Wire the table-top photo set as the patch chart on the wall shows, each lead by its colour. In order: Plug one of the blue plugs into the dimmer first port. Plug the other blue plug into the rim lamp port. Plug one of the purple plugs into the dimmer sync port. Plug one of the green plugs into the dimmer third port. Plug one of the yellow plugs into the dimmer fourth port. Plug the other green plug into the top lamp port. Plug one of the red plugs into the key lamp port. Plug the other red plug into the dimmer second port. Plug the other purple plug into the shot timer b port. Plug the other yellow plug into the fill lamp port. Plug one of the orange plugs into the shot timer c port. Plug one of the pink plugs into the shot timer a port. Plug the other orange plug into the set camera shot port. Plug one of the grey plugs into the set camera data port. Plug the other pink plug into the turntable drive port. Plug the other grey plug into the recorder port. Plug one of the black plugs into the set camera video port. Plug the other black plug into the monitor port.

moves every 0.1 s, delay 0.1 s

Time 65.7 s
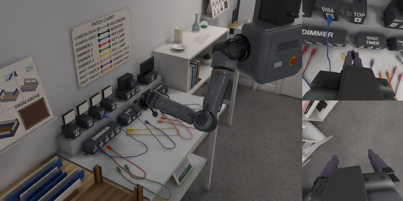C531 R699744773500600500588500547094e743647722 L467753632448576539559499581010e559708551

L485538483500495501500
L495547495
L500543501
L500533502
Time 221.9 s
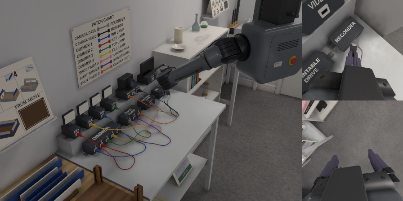C531 R699744773500600500588500547094e743646723 L519766730499583556600500502004e518688618

L492492517500488500500
L491499518500487501500
L490501518500487501500
L490502516500488500500
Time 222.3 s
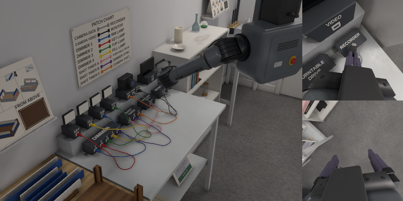C531 R699744773500600500588500547094e743647723 L516762737489583555598500519004e521688624

L490504513500489500500
L491508506500490500500
L492513496500493500500
L494515492500496500500
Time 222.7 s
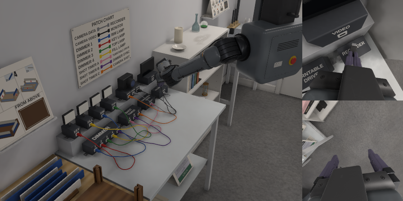C531 R699744773500600500588500547094e743646723 L512764743480583552593500535004e525690631

L496512494500498501500
L499507499
hold
L500501500
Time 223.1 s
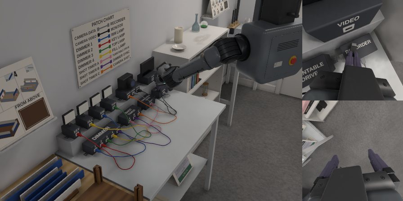C531 R699744773500600500588500547094e743646723 L510769740478583551592500539004e526691630

hold
hold
hold
L500500500500500499511
hold
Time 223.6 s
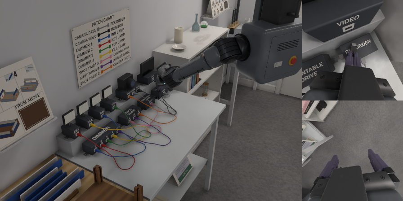C531 R699744773500600500588500547094e743647723 L510769740478583552592500539004e526692630

hold
hold
L501500499
L502500497
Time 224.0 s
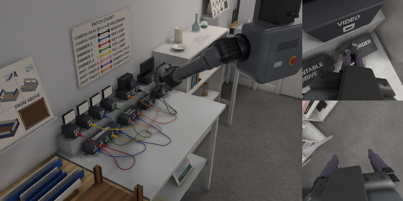C531 R699744773500600500588500547094e743647723 L510769740478583552592500539015e526692630

L501500497
L500500498
hold
hold
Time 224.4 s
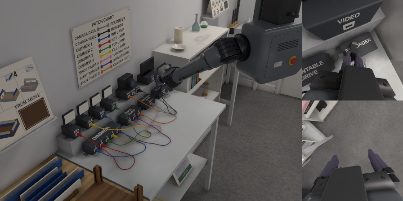C531 R699744773500600500588500547094e743647723 L510769739478583552592500539015e526692629

L500500500500500500518
hold
hold
hold
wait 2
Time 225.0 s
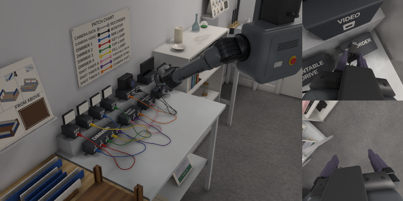C531 R699744773500600500588500547094e743647723 L510769739478583552592500539033e526692629

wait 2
L498500505
L496500509500501501500
L496499511500502501500
L497500509500502500500
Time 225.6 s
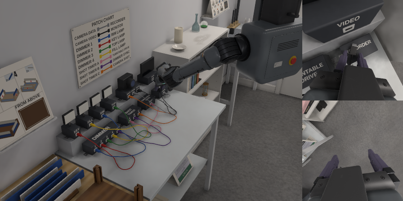C531 R699744773500600500588500547094e743647723 L509769741478583552592500539033e526691631

L498500505
L499500502500501500500
hold
L501500500500500500467
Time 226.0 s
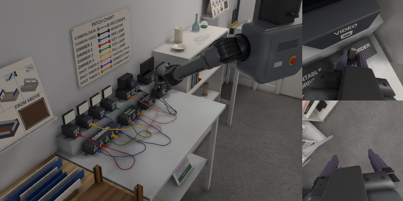C531 R699744773500600500588500547094e743647723 L508769744479583552593500536033e527690634

hold
L500500500
hold
hold
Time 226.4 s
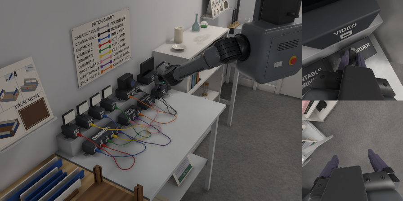C531 R699744773500600500588500547094e743646723 L509769744479583552593500536021e527690634

hold
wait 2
L502491499
L503482498500499500500e491495494
L503481498500494500500e493496496
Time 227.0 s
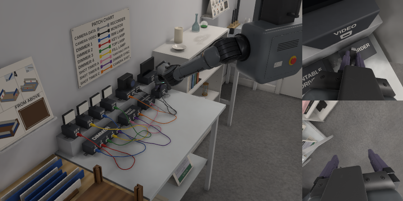C531 R699744773500600500588500547094e743647723 L509768744479583552593500536020e527690633

L503484498500488500500
L504488500500485500500
L503491500499484500500
L502492500499483499500
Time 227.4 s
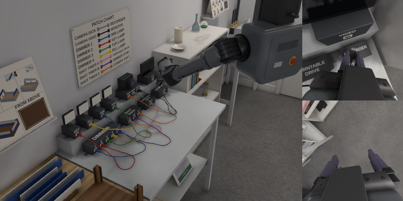C531 R699744773500600500588500547094e743647722 L510760743472583549586500550020e526690633

L502492500500483500500
L502492500500484500500
L503491500500484500500
L502492500500484500500
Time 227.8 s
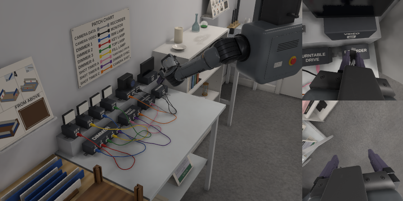C531 R699744773500600500588500547094e743647723 L511757743461583539571500570020e530692636

L501493500499485500500
L496495503499489500500
L492496506500494500500
L490499506
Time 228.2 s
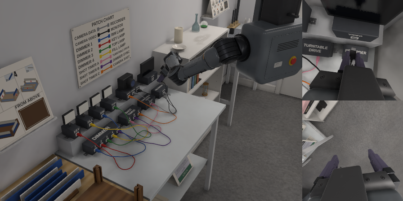C531 R699744773500600500588500547094e743647722 L511754743454584530554500584020e535693641

L491501505
L495501503
hold
hold
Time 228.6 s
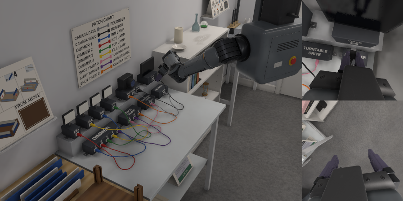C531 R699744773500600500588500547094e743647722 L508754746453584529553500585020e535691644

hold
hold
hold
L496500502
L493501503499499499500
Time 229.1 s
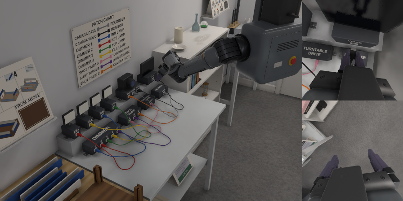C531 R699744773500600500588500547094e743647722 L508754746453584529553500585020e535691644

L492500504
L492499505500500500500e499492507
L491499505e499492506
L490499504501499500500e500494504
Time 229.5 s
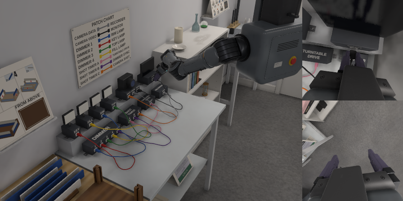C531 R699744773500600500588500547094e743647723 L505754747454584528552500585020e536688647

L487498504502498501500
L485497504
L487497504
hold
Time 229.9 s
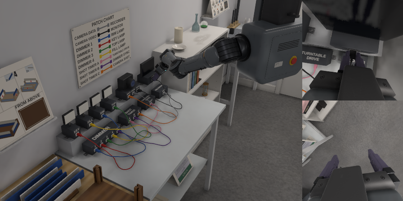C531 R700745772500600500588500547094e743647722 L503754749455585528552499586020e536686648

L493498501500500502500
L497499500
hold
L497499500500501501500
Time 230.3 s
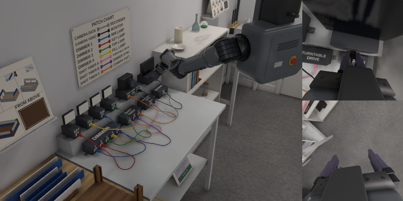C531 R699744773500600500588500547094e743647723 L503754749454584528552500585020e536687648

hold
hold
L498499500
L499500500500500501513
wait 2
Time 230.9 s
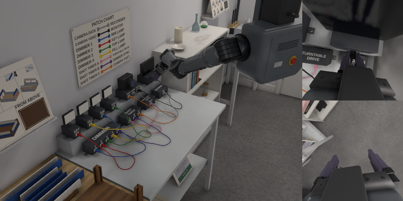C531 R699744773500600500588500547094e743647723 L503754749454584528552500585020e536687648

hold
hold
hold
L501499499
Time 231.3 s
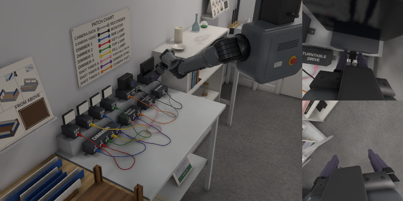C531 R699744773500600500588500547094e743647723 L502754749454584528552500585033e536687648

L504492497
L508485495500500500527
L516480491
L524478486
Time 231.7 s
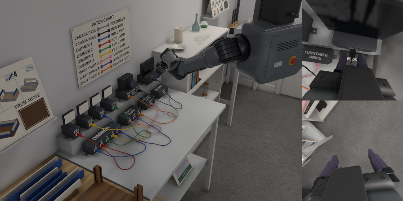C531 R699744773500600500588500547094e743647723 L505750747454584528553500585033e535688646

L531481481
L535486478
L534489479
L530490482
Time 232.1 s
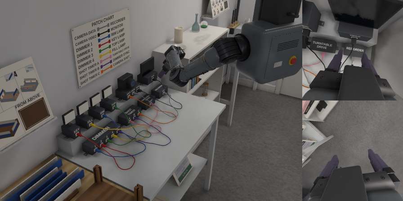C531 R699744773500600500588500547094e743647723 L517742739454584529553500585060e537696639

L522492486e517516496
L515495490
L507498496
L503500499
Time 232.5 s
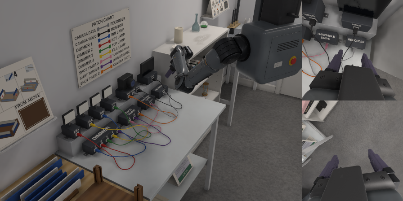C531 R699744773500600500588500547094e743647722 L527738733454584529553500585060e544704636

hold
L500500500
hold
hold
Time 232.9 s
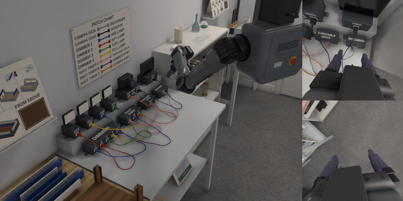C531 R699744773500600500588500547094e743647722 L528738733454584528553500585060e545704636

hold
hold
hold
hold
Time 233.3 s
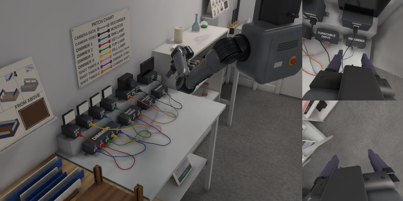C531 R699744773500600500588500547094e743647722 L528738733454584528553500585060e545704636

hold
hold
hold
hold
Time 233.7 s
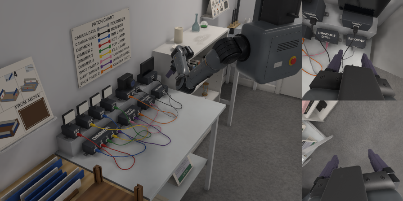C531 R699744773500600500588500547094e743647722 L528738733454584528553500585060e545704636

done
